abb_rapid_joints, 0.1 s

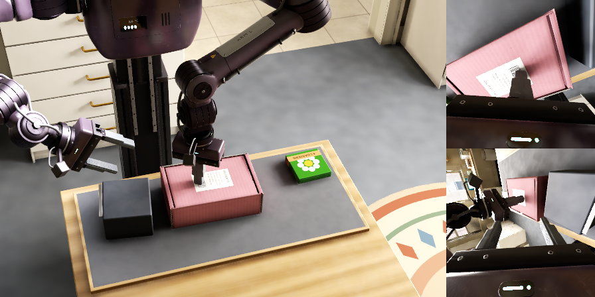R joints 101 76 -113 119 -33 35 -33, 428 -130 1105, 3 84 -54, -2 -54 -84, 70. L joints 103 19 -114 103 -69 7 -39, 434 46 993, 0 0 -100, -53 -85 -1, 0. Torso joints 822. Base. Camera 1502 -222 2151, -69 21 -69, 28 96 2
T_ROB_R: MoveAbsJ [101.1,76.4,-112.6,118.7,-33.2,34.9,-32.8], vmax, fine, tool0;
T_ROB_R: g_MoveTo 69.7;
T_ROB_L: MoveAbsJ [102.8,19.0,-113.6,103.1,-68.6,7.0,-39.0], vmax, fine, tool0;
T_ROB_L: g_MoveTo 0.0;
Set_torso [822.3];
Set_base [0.0,0.0,0.0];

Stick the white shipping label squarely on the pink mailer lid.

T_ROB_R: MoveAbsJ [101.0,76.3,-112.6,118.6,-33.1,34.9,-32.7], vmax, fine, tool0;
T_ROB_L: MoveAbsJ [102.5,18.8,-113.8,102.8,-68.4,7.0,-39.2], vmax, fine, tool0;
T_ROB_L: g_MoveTo 0.3;
